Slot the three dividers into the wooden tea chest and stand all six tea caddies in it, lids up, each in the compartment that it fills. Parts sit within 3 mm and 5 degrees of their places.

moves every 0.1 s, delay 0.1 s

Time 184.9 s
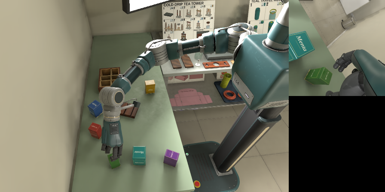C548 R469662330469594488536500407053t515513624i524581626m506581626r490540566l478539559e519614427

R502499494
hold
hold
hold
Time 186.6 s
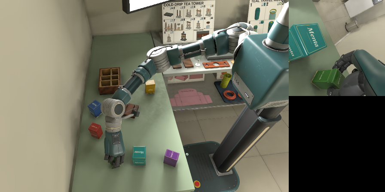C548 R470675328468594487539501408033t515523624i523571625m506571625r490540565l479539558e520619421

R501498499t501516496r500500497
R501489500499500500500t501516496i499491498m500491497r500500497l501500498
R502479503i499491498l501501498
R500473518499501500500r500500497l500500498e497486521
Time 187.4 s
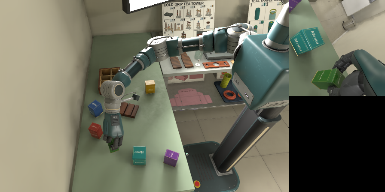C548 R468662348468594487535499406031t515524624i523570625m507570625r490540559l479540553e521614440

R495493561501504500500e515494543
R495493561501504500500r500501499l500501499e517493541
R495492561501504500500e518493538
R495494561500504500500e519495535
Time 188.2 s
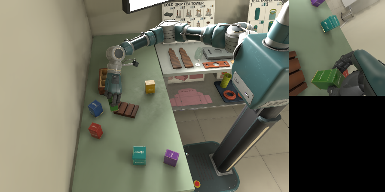C548 R463657396467594491525500403031t515524624i523570625m506570625r490542556l478542551e535610469

R495494561500504500500
R495493561501504500500
R496493561501504499500
R495493561501504499500
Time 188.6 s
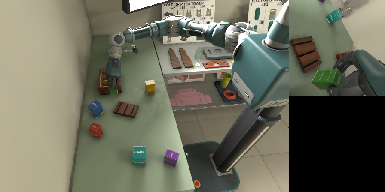C548 R460654426466594493518499402031t515524624i523570625m506570625r490543556l478542551e545607480

R495493561501504500500
R495494558501503500500e505494505
R497496552500503500500e502494503
R498505535
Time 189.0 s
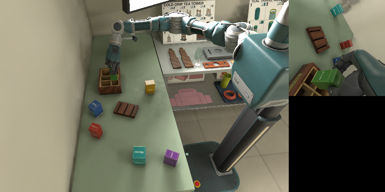C548 R458652448466594495514500401031t515524624i523570625m506570625r490543556l478542551e547605482

R500513519501502500500
R501512506
hold
hold
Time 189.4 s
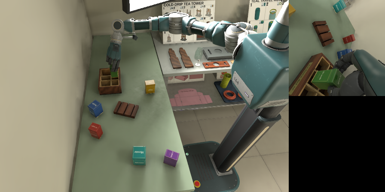C548 R457656456466594496512500401031t515524624i523570625m506570625r490543556l478542551e548605482

hold
R501499499
R501501499500499501500
R501503498
R501505498500499501500
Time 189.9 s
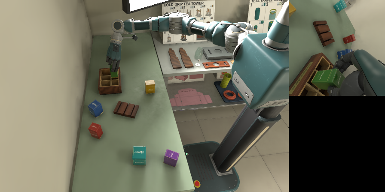C548 R457657456466594496513500401031t515524624i523570625m506570625r490543556l478542551e548606482

R501505499
R501505499
R501504499
R501504499
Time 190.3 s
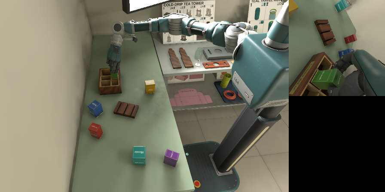C548 R457660456465594495513500401031t515524624i523570625m506570625r490543556l478542551e547607482

R502505499
R502505498
R502505498
R501504499t500516496
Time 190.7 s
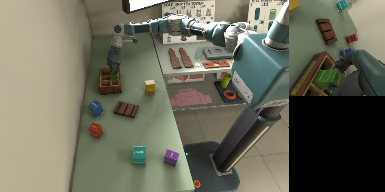C548 R457662455465594495513500401031t515524624i523570625m506570625r490543556l478542551e547608482

R501505499
R502505499
R502505499
R502504500
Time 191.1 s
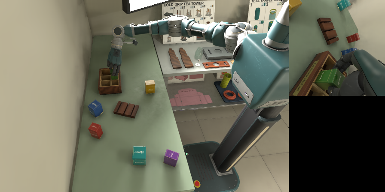C548 R457664455465594495513500401031t515524624i523570625m506570625r490543556l478542551e547609481

R501504499
R501505499
R501505499
R502505499
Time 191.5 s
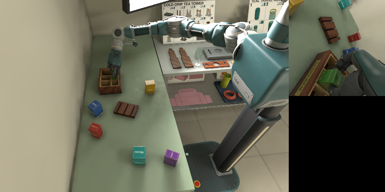C548 R456667456465594495513500401031t515524624i523570625m506570625r490543556l478542551e547610481

R502504499
R502504499
R501504499
R501505499
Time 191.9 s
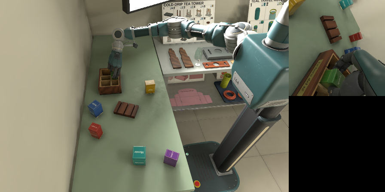C548 R457669456465594495513500401031t515524624i523570625m506570625r490543556l478542551e547611480

R502505499
hold
R502500499
hold
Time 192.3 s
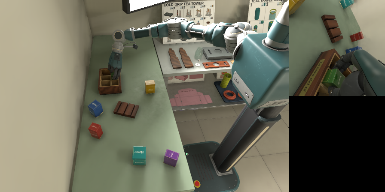C548 R457671456465594495513500401031t514524624i523570625m506570625r490543556l478542551e547612480

hold
Rt501508498i500496499m500496499
Rt501500500i500500501m500499500
Rt500499500i500501500m500501500
Rt500499500i500502500m500502500
Rt500499500i500502499m500503500
Rt500498500i500503500m500503500
Rt500495500i500504500m500504500r500500503l501498502
Rt500496500r500499504l500499503
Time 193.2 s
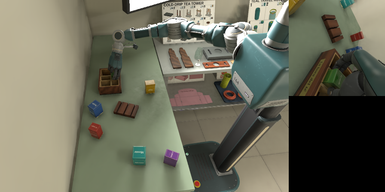C548 R457671456465594495513500401038t514521624i523574625m506574626r490543556l478542551e547612480

Rr500498507l501498506
Rt501499500l500499503
R501494499r500500504l501498503
R501485499r500500502l501499503
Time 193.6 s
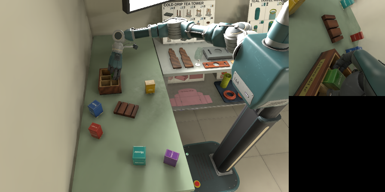C548 R457670456465594495513500401044t515518624i523576625m506576625r490541563l478540556e547611480

R506473497501500499500t500495500i500505500m500505500r500500502
R513463495501499498500t500493500i500507500m500507500r500500502l500500502e508482511
R526464492501499496500r500500502
R541476488501499492500l500500501
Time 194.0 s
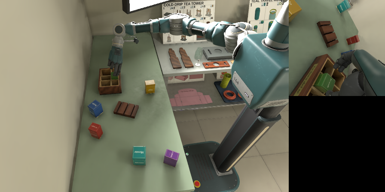C548 R462658454468595496514501401055t515512624i523582625m506582626r490541565l479539559e551605485

R551491484501499490500
R554502482501499489500
R555508482501499489500
R556509482501499489500
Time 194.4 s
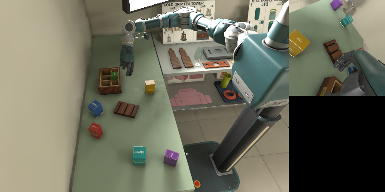C548 R484658448482598498516501401057t515511624i523583625m506583625r490541566l479539560e563601493

R554509483501499489500
R551509484501499490500
R543508487501499491500
R532505490501499493500
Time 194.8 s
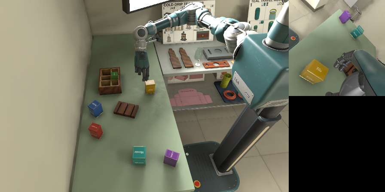C548 R503661442494600500517501401057t515511624i523583625m506583625r490541566l479539560e570599496

R519503493
R509501496500500498500
hold
hold
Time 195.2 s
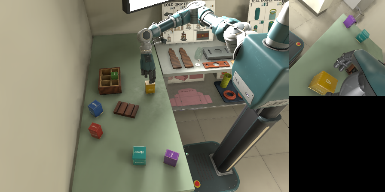C548 R510662440500600501517501402057t515511624i523583625m506583625r490541566l479539560e574597498

hold
hold
R500507499
R500516499500500501500
R500521498
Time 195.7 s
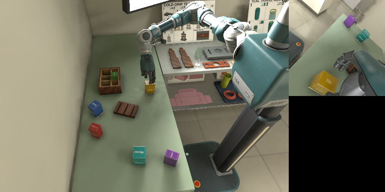C548 R510664440500600500517500402057t515511624i523583625m506583625r490541566l479539560e573598497

R500520498499501501500
R501518499
R502516499t500504500i500497500m500497500
R502510499t500509500i500492500m500491500
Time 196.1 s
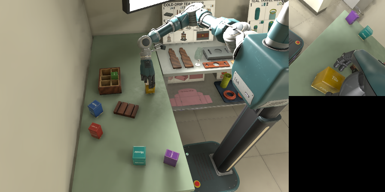C548 R509673440499600500516500401057t515511624i523583625m506583625r490541566l479539560e572600497

R501504499t500513500i500488500m500488500
Rt500501500i500499500m500498500
Rt500505499i500498499m500498499r500500499l500500499
Rt501511498i500496499m500496498r500500497l501500498
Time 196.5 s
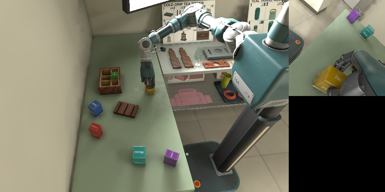C548 R510675440499600500517500401041t515519624i524575626m506575626r490541566l479539560e572601497

Rt501519496i499490498m500491497l501500497
Ri499492499m500492498r500500497
R501498499i499492499m500492498r500500497l501500497
R501490499r500500497
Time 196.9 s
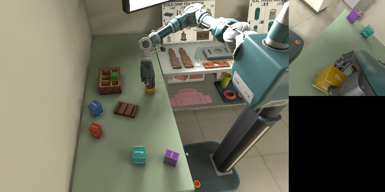C548 R510675440499600500516500401035t515523624i523573625m506573625r490541562l479539556e572601497

R500480500500501499500r500500497l500500498
R494468503500507499500r500500497l500500498
R486463507500513500500
R478468511500519501500r500501497l500501498
